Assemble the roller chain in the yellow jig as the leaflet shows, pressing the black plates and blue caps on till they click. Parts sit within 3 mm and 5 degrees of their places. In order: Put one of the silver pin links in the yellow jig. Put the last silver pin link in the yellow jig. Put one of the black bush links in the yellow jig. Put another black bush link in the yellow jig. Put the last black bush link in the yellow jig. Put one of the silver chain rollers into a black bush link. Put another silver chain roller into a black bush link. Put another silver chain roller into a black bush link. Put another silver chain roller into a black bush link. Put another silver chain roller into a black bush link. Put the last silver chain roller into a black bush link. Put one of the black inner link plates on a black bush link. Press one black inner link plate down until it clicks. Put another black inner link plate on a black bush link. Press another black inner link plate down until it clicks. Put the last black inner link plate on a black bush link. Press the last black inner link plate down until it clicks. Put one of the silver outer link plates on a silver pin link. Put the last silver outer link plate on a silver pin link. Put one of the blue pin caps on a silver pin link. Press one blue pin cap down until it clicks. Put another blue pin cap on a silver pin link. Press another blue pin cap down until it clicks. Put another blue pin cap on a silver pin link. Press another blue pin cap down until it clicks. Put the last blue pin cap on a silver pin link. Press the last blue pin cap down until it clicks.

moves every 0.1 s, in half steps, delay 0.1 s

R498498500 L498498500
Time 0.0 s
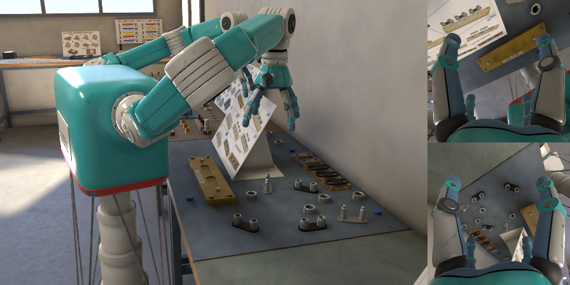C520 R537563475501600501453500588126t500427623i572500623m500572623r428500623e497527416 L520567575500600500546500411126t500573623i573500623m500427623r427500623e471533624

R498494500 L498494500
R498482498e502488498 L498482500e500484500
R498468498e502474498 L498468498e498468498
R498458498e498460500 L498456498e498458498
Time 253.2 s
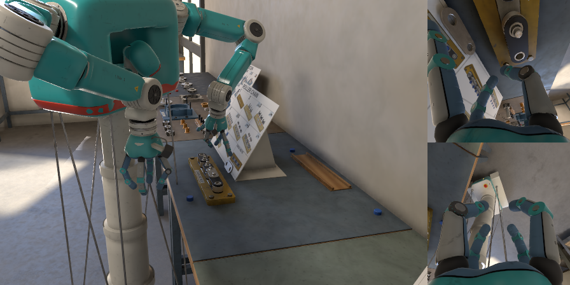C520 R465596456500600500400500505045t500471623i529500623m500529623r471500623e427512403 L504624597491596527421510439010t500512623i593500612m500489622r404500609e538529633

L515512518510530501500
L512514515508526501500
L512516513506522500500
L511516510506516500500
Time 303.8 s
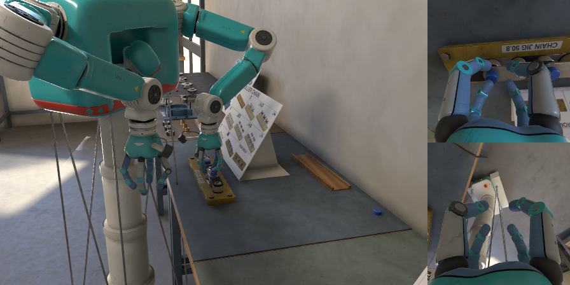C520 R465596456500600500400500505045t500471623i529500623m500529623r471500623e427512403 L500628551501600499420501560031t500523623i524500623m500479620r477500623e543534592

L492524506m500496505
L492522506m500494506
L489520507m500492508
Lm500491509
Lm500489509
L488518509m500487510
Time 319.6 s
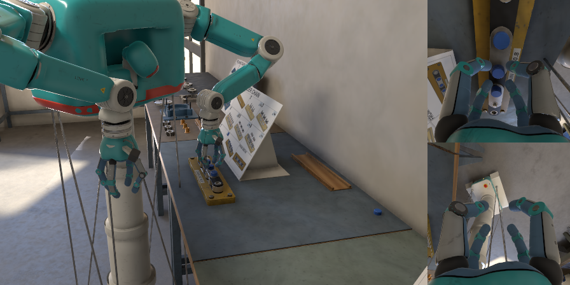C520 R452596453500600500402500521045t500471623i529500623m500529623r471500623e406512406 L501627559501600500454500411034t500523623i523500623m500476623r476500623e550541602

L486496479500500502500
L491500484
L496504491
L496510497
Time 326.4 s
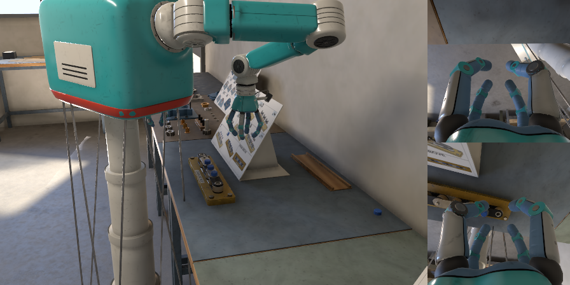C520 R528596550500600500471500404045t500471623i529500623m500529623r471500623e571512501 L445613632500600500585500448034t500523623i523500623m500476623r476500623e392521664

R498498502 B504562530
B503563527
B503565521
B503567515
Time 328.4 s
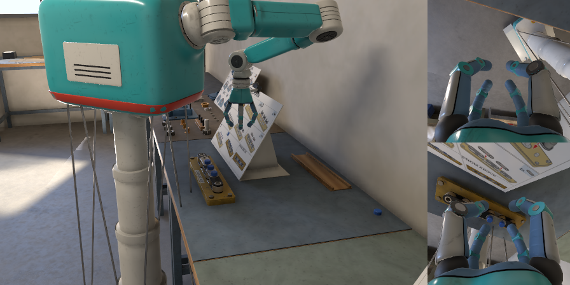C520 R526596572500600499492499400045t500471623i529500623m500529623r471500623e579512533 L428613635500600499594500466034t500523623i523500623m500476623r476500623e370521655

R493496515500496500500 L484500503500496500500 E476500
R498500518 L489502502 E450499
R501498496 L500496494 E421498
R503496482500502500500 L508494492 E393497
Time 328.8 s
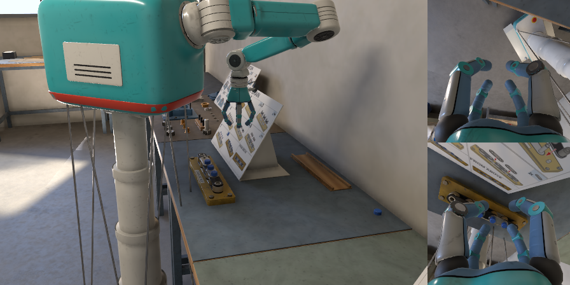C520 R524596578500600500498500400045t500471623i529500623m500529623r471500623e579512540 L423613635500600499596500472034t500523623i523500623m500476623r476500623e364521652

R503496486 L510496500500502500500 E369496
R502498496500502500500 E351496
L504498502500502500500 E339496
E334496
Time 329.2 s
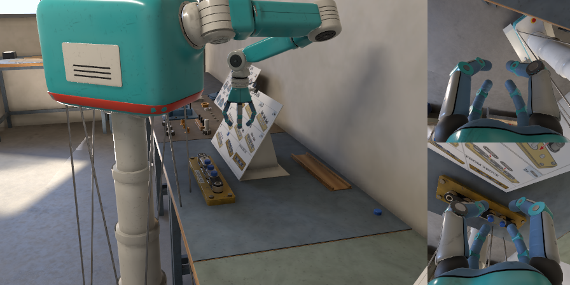C520 R525596576500600500497500400045t500471623i529500623m500529623r471500623e579512539 L424613635500600499596500471034t500523623i523500623m500476623r476500623e365521652

E335495
E343495
E358496
E379497
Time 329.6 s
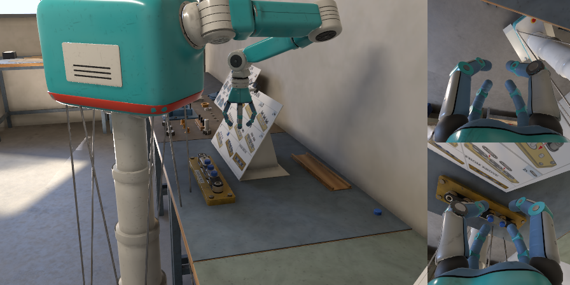C520 R525596575500600500497500400045t500471623i529500623m500529623r471500623e579512539 L425612634500600500596500470034t500523623i523500623m500476623r476500623e365521652

E405498
E436498
hold
hold
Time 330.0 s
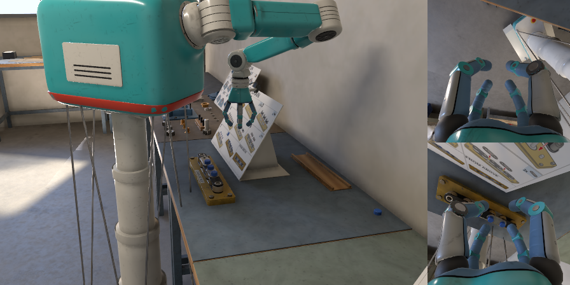C520 R525596575500600500497500400045t500471623i529500623m500529623r471500623e579512539 L425612634500600500596500470034t500523623i523500623m500476623r476500623e365522652

R500498498 L500498500
hold
hold
hold
hold
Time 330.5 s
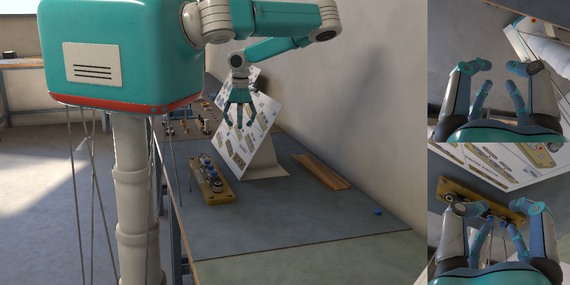C520 R525596575500600500497500400045t500471623i529500623m500529623r471500623e579512539 L425613634500600500596500470034t500523623i523500623m500476623r476500623e365522652

R510504477500512500500t500492500i507500500m500507500r493500500
R522508450500524500500t500484500i516500500m500516500r484500500
R532514427500534500500t500481500i519500500m500519500r481500500
R540518411500542498500m500515500
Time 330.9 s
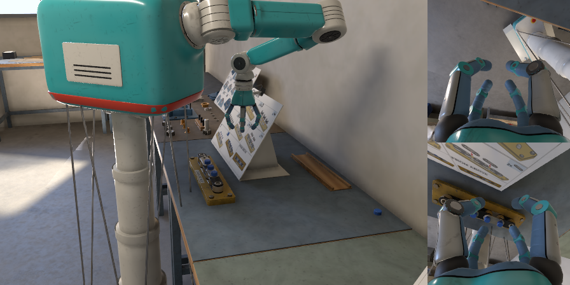C520 R528598569500600500484500401063t500461623i537500623m500537623r463500623e581512533 L425613635500600499596500470034t500523623i523500623m500476623r476500623e365522652

R544520409500546498500i509500500r491500500
R548520410500548500500
R554522414500546500500
R561522419500546500500
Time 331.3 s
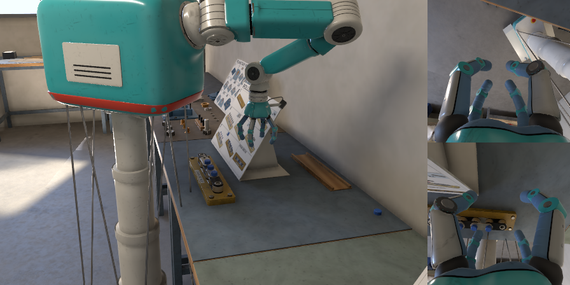C520 R539603549500600500451500413084t500451623i549500623m500549623r451500623e584510511 L425613634500600499596500470034t500523623i523500623m500476623r476500623e365522652

R569522426500548500500
R572524432500548498500
R578526438500546498500
R581526445500546500500
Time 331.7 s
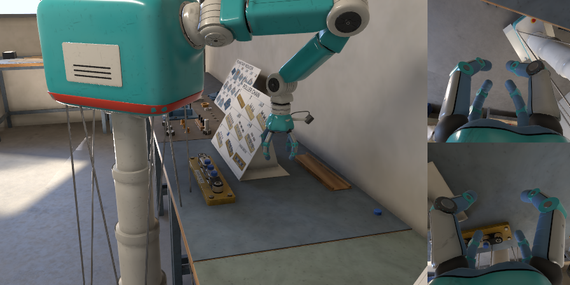C520 R555609534500600500423500436084t500451623i549500623m500549623r451500623e581504492 L425613634500600500596500470034t500523623i523500623m500476623r476500623e365522652

R585526447498546500500
R587526449498546498500
R586526451500544498500
R585526451500544500500
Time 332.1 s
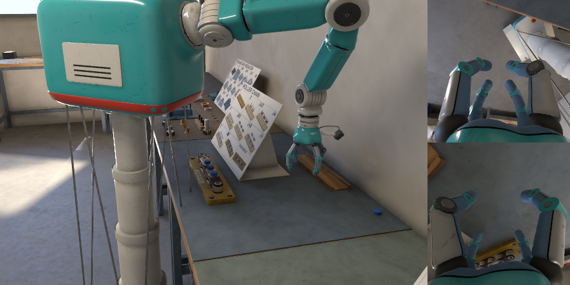C520 R574615523500600500406500466084t500451623i549500623m500549623r451500623e578500485 L425613634500600500596500470034t500523623i523500623m500476623r476500623e365522652

R588528453500546500500
R588530459500546498500
R587534465500546498500
R589536470500546500500
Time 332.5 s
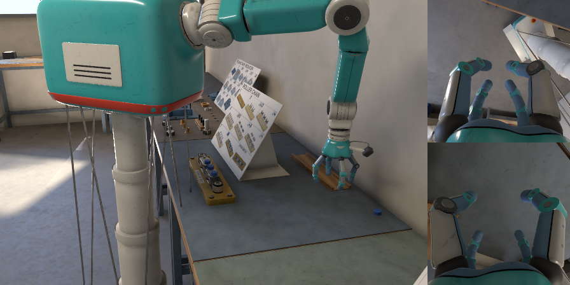C520 R593622514500600500400500501084t500451623i549500623m500549623r451500623e579502486 L425613634500600500596500470034t500523623i523500623m500476623r476500623e365522652

R588538477500546500500e513550531
R584544483498544498500e511562531 Le500500500
R563546491498532498500e506564527
R537542493500518500500
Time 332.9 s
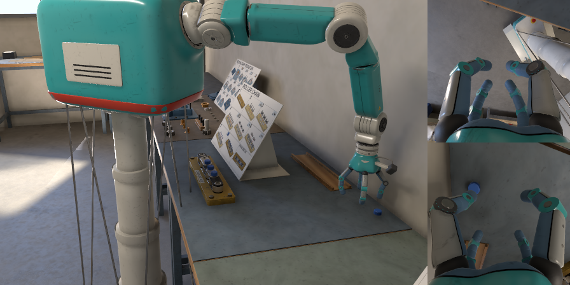C520 R612632510500600500406500533084t500451623i549500623m500549623r451500623e581513491 L425613634500600500596500470034t500523623i523500623m500476623r476500623e365521652

R516524497500508498500
R502506498500502498500
hold
hold
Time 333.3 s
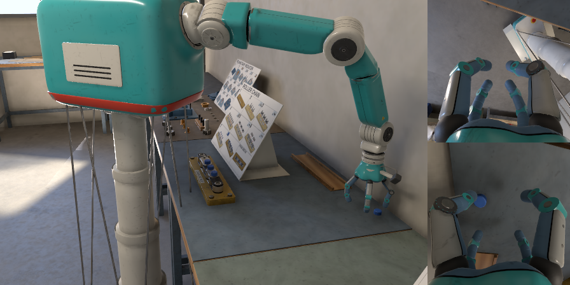C520 R615637510500600500407500538084t500451623i549500623m500549623r451500623e581521494 L425613634500600500596500470034t500523623i523500623m500476623r476500623e365522652

R510504503
R519512508
R515520507
R510522505
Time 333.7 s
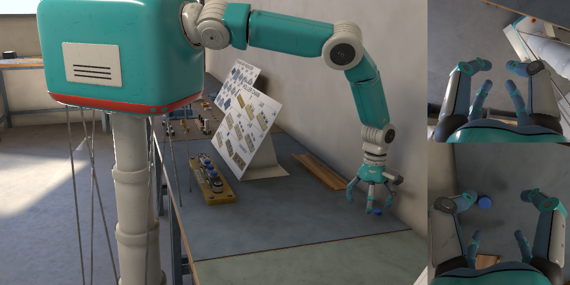C520 R618639511500600500407500538084t500451623i549500623m500549623r451500623e581524494 L425613634500600500596500470034t500523623i523500623m500476623r476500623e365522652

R504524500
R504522500 L498498498
R502512498
R500502500
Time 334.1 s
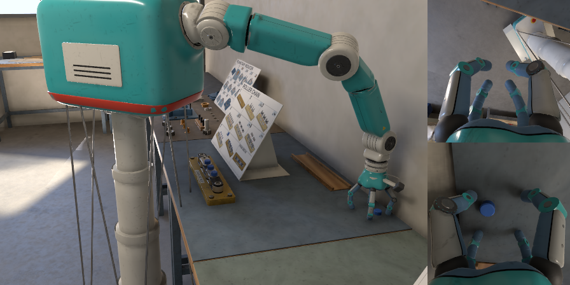C520 R619644512500600500407500538084t500451623i549500623m500549623r451500623e580531496 L425613634500600500595500470034t500523623i523500623m500476623r476500623e365522652

hold
Rt500505500i496500500m500496500r505500500
Rt500512500i488500500m500488500r512500500
Rt500512500i488500500
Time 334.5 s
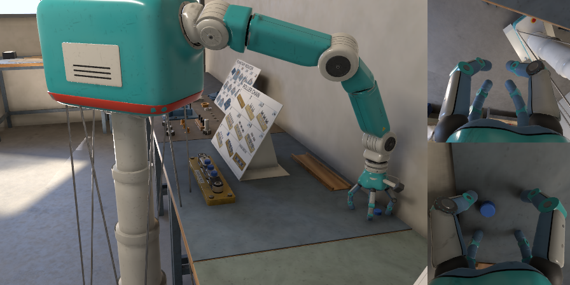C520 R619644512500600500407500538081t500453623i548500623m500548623r452500623e580531496 L424613634500600500596500470034t500523623i523500623m500476623r476500623e365522652

Rt500512500i488500500m500488500r512500500
Rt500512500i488500500m500488500r512500500
Rt500512500i488500500m500488500r512500500
Rt500512500i488500500m500488500r512500500
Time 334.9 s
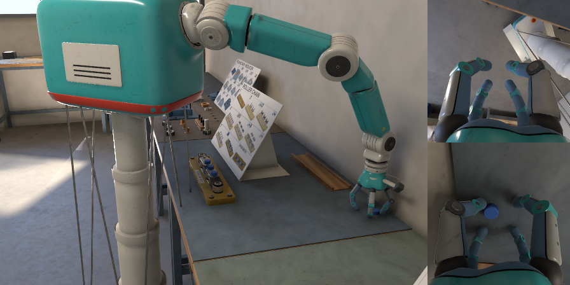C520 R619644512500600500407500538052t500469623i534500623m500534623r466500623e580531496 L424613634500600500596500470034t500523623i523500623m500476623r476500623e365522652

Rt500512500i488500500m500488500r511500500
Rt500512500i488500500m500488500r511500500
Rt500510500i488500500m500488500r512500500
Rt500505500i494500500m500489500r511500500
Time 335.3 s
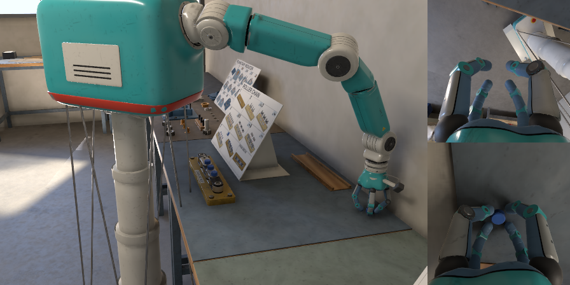C520 R619644512500600500407500538025t500483623i520500623m500521623r478500623e580531496 L424613634500600500595500470034t500523623i523500623m500476623r476500623e365522652

Rt500503500i494500500m500494500r505500500
Ri498500499m500498499r501500499
Rt500510495i486500493m500487493r511500494
Rt500517490i477500486m500477486r522500487
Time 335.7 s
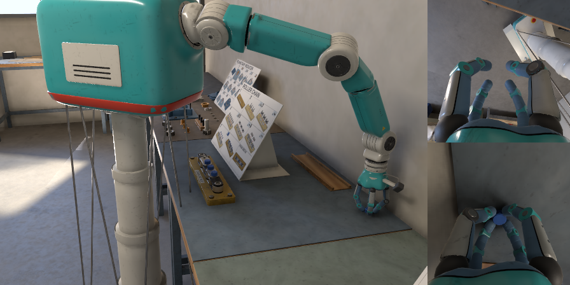C520 R619644512500600500407500538019t500485624i516500624m500518624r483500623e580531496 L424613634500600500595500470034t500523623i523500623m500476623r476500623e365522652

Rt500520488i473500483m500472483r526500484
Rt500520487i473500482m500471481r527500482
Rt500520487i472500480m500469479r528500481
hold
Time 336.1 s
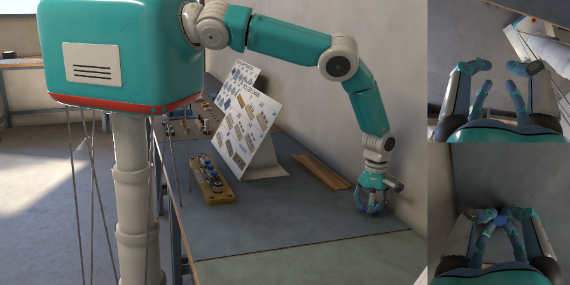C520 R619644512500600500407500538016t500488623i514500623m500517623r485500622e580531496 L424613634500600500595500470034t500523623i523500623m500476623r476500623e365522652

Ri471500480
Rt500520487r528500480
R500494500
R498470500
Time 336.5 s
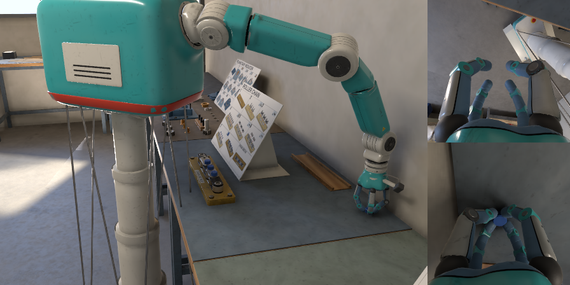C520 R619644512500600500407500538016t500488622i514500622m500517623r485500622e580531496 L424613634500600500595500470034t500523623i523500623m500476623r476500623e365522652

R490446503500498500500
R456448516500486500500
R419464529500476500500e506430499
R399476536500470500500e507444511
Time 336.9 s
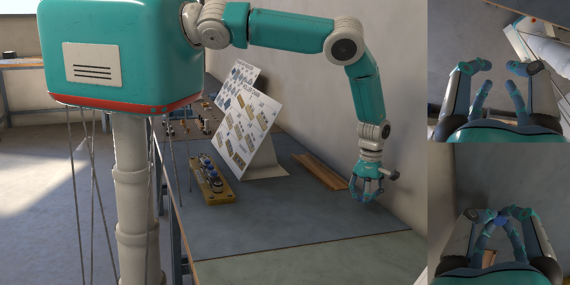C520 R612635514500600500405501531016t500488622i514500622m500517623r485500622e581521494 L424613634500600500595500470034t500523623i523500623m500476623r476500623e365522652

R394484537502470502500e505458512
R394488537502470502500e503474512 Le502500500
R397488535500470502500e501488508
R394486537500468500500i471501480m500468478r528501481
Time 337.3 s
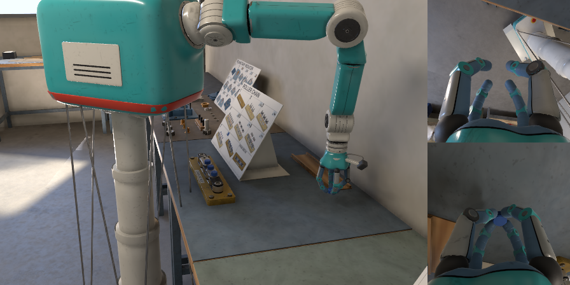C520 R589632522500600500400500509016t500488622i514500622m500517623r485500622e582511496 L425613634500600500595500470034t500523623i523500623m500476623r476500623e366521652

R396484537500468500500
R396486537500470500500
R398488538500470500500
R396486539502468500500
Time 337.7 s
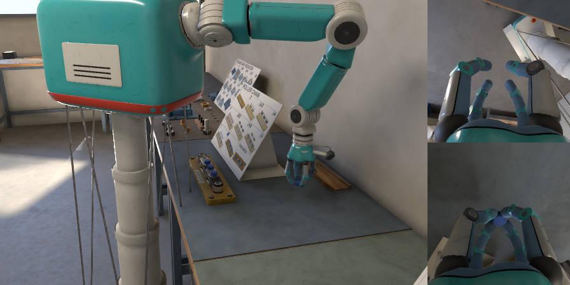C520 R566629529500600500401500485016t500488622i514500622m500517623r485500622e582512497 L424613634500600500595500470034t500523623i523500623m500476623r476500623e365521652

R396486539502468502500
R396486537500470502500i471501480r528501481
R396486537500470500500i471501480r528501481
R398488540500470500500i471501480r528501481
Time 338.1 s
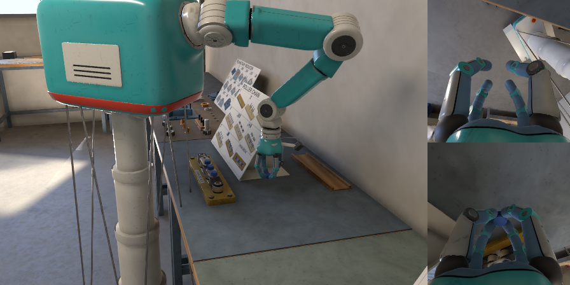C520 R543626538500600500407500462016t500488622i514500622m500517623r485500622e583519504 L424613634500600500595500470034t500523623i523500623m500476623r476500623e365521652

R400488544500468500500i471501480r528501481e489558585
R405488554500468500500i471501480r528501481e481554603
R410490565500468500500i471502480r528502481
R419494575500468502500i472502480r528502481
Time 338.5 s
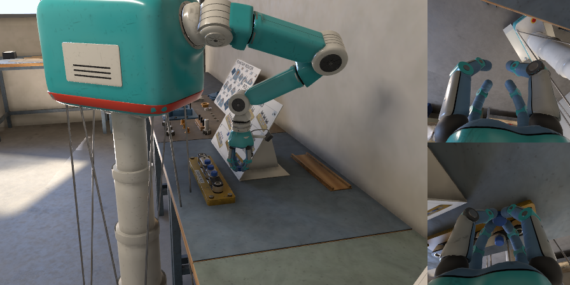C520 R522624548500600500419500441016t500488622i514500622m500517623r485500622e580532522 L425613634500600500595500470034t500523623i523500623m500476623r476500623e366521652

R431496584500468502500i472502480r528502481
R438498591500468500500i472502480r528502480
R442498593502470500500i472502480r528502480
R444498596500470500500i472502480r528502480
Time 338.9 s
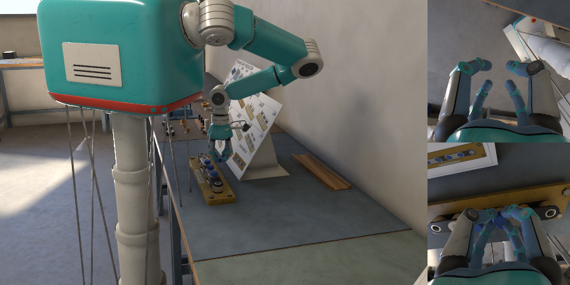C520 R507624567500600500436500423016t500488622i514500622m500517623r485500622e571538546 L425613634500600500595500470034t500523623i523500623m500476623r476500623e365521652

R446500590500470500500i472502480m500468477r528502480
R456508573502476500500i472502480r528502481
R470518548502484500500i472502480r528502481
R486512523500492500500i472502480r528502480
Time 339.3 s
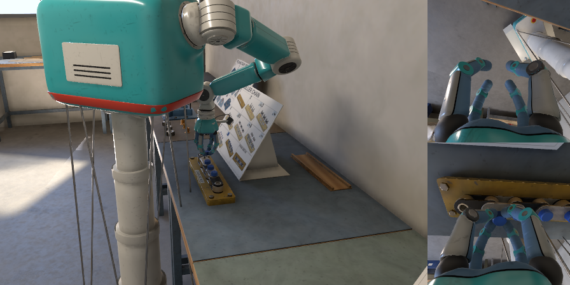C520 R496625584500600500452500412016t500488622i514500622m500517623r485500622e558539563 L424613634500600500595500470034t500523623i523500623m500476623r476500623e365521652

Ri472502480r528502480
Ri472502480r528502480
R500498498i472502480r528502481
Rt500517490i475503484m500471481r525503484
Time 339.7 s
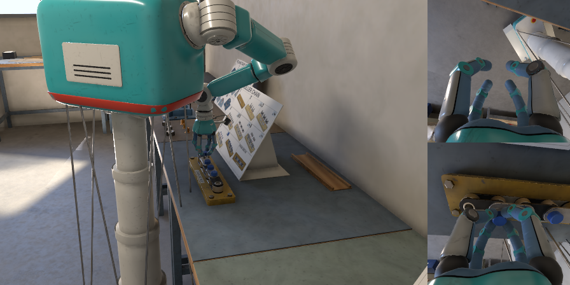C520 R495627586500600500454500411016t500488622i514500622m500517623r485500622e555540566 L425613634500600500595500470034t500523623i523500623m500476623r476500623e365521652

R500500502t500513492i480503488m500476485r520503488
R501502506t500510495i484503492m500480489r516503492
R500506504t500508496i487503493m500483491r513503493
R500508500t500507497i489503495m500485493r511503495
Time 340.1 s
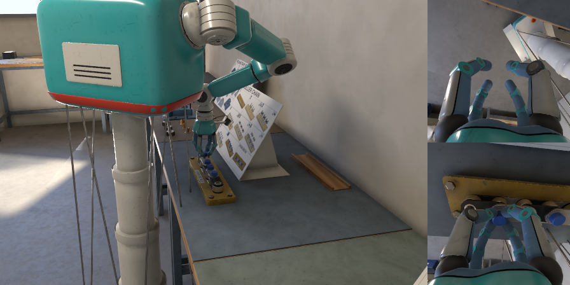C520 R495627587500600500454500411016t500487623i514500623m500517623r485500622e555540566 L425613634500600500595500470034t500523623i523500623m500476623r476500623e365521652

R500508498t500506497i490503495m500487493r509503495
R500506498t500505497i491502496m500488494r508502496
R500506498t500505498i492502497m500489495r508502497
Rt500505498i493502497r507502497
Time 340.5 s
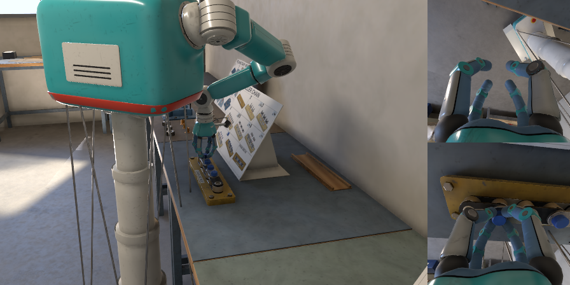C520 R495629587500600500454500411017t500486623i515500623m500517623r484500622e555541565 L424613634500600500595500470034t500523623i523500623m500476623r476500623e365521652

Rt500504498i493502496m500490495r507502497
Ri493502497m500490496r507502497
Rt500503499i495502498m500493497r505502498
Rt500501499i498501499m500497499r502501499
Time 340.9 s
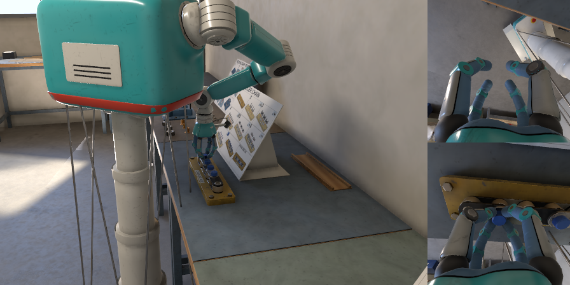C520 R495629587500600500454500411018t500486623i515500623m500517623r484500623e554541565 L424613634500600500595500470034t500523623i523500623m500476623r476500623e365521652

Rt500499500i501500500m500501500r499500500
Rt500498500i502500500m500502500r498500500
Rt500497500i503500500m500503500r497500500
Rt500495500i504500500m500504500r496500500
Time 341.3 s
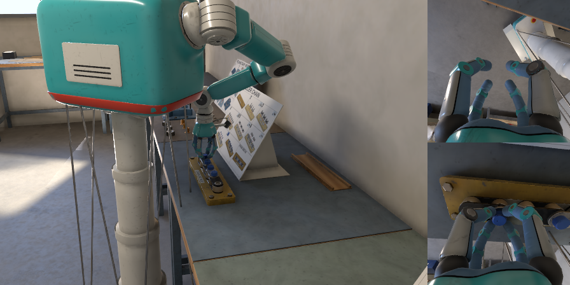C520 R495629587500600500454500411021t500485623i517500623m500519623r482500623e554541565 L425613634500600500595500470034t500523623i523500623m500476623r476500623e365521652

Rt500492500i507500500m500507500r493500500
Rm500504500r495500500
Rm500502500
hold
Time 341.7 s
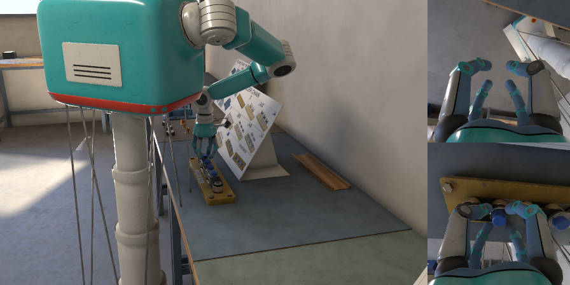C520 R495630587500600500454500411034t500477623i523500623m500524623r477500623e555541565 L425613634500600500595500470034t500523623i523500623m500476623r476500623e365521652

R500496498m500499500
R500486498
R500476500
R502476504
R503482510
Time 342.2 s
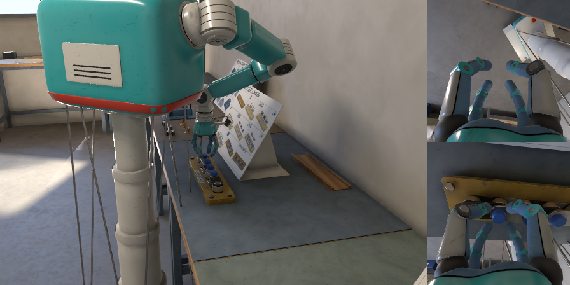C520 R495627587500600500454500411034t500476623i524500623m500524623r476500623e555540566 L425613634500600500595500470034t500523623i523500623m500476623r476500623e365521652

R507490517
R508496521
R507500515
R503504506
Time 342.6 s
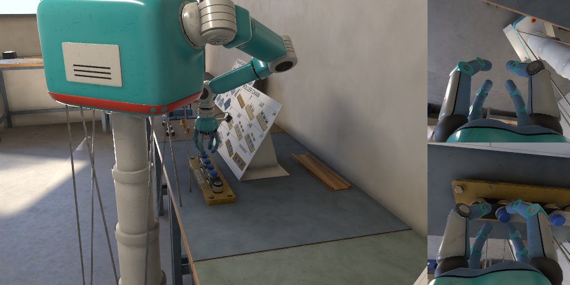C520 R497625591500600500454500411034t500476623i524500623m500524623r476500623e556538566 L425613634500600500595500470034t500523623i523500623m500476623r476500623e365521652

R500508500
R498512498
R498514498
R500516498m500501501
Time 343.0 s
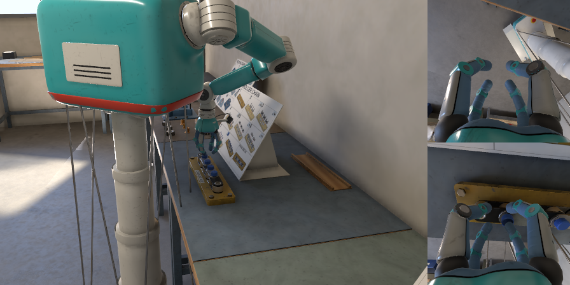C520 R497627592500600500454500411033t500476623i524500623m500523622r476500623e555539566 L425613634500600500595500470034t500523623i523500623m500476623r476500623e365521652

R502520500502500500500
R504524502m500504503
R504522504m500505505
R504520504m500506506
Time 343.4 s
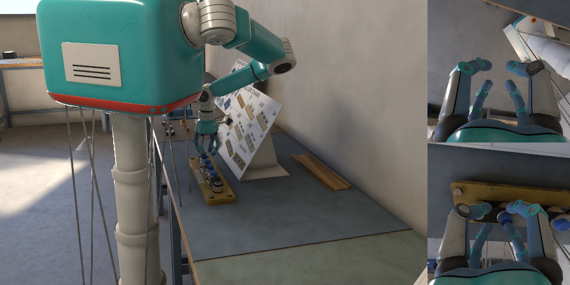C520 R496628591499600499455499411031t500476623i524500623m500520619r476500623e555539566 L424612634500600500595500470034t500523623i523500623m500476623r476500623e366521652

Rm500508508
Rm500509508
R504514504m500510509
R504490502m500512509
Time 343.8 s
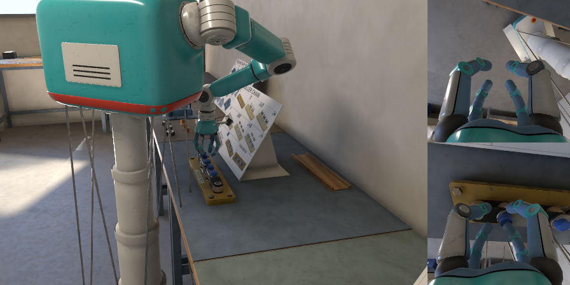C520 R496628591499600499455499411030t500476623i524500623m500519618r476500623e555540566 L424613634500600500595500470034t500523623i523500623m500476623r476500623e366521652

R502462496502498498500t500495500i504500500m500518509r496500500
R499436468502486500500t500487500i513500500m500527504r487500500
R501414446502476500500t500483500i517500500m500517498r483500500
R521410446502470500500m500508496
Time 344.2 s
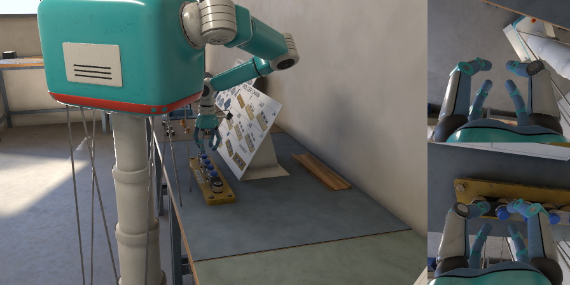C520 R497620588499600500459499409050t500472623i527500623m500535628r473500623e558535566 L425613635500600499595500470034t500523623i523500623m500476623r476500623e365521652

R546410460500468500500m500500496r491500500
R566416476500470500500
R574420484498472500500m500499499
R577422487498472500500
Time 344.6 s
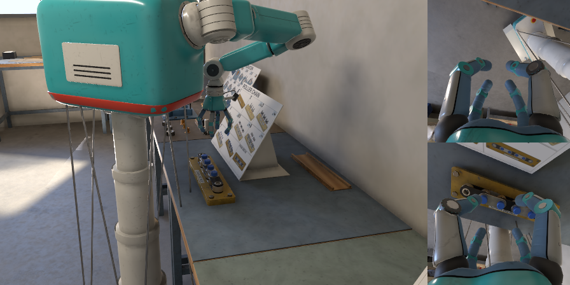C520 R506602580499600501480501402070t500459623i541500623m500542624r459500623e568517559 L425613634500600499595500470034t500523623i523500623m500476623r476500623e365521652

R577424489500472500500
R563436489500476500500
R549452492500482500500
R524474498500490500500
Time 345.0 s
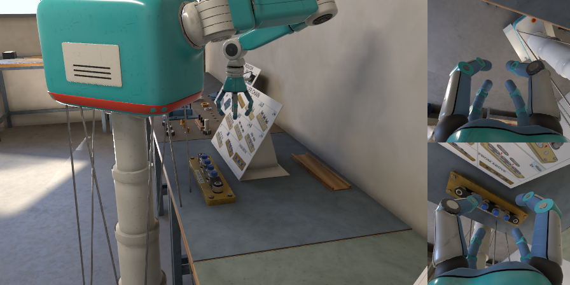C520 R522586577499600500500500400070t500458623i541500623m500542623r459500623e577500543 L425613634500600500595500470034t500523623i523500623m500476623r476500623e365521652

R508490501
hold
hold
R498498498
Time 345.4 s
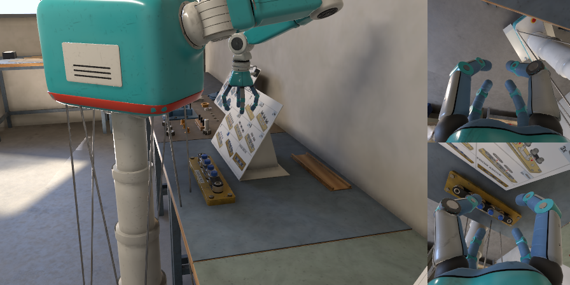C520 R525583577499600500505500400070t500458623i541500623m500542623r459500623e578497539 L424613634500600500595500470034t500523623i523500623m500476623r476500623e365521652

hold
hold
hold
hold
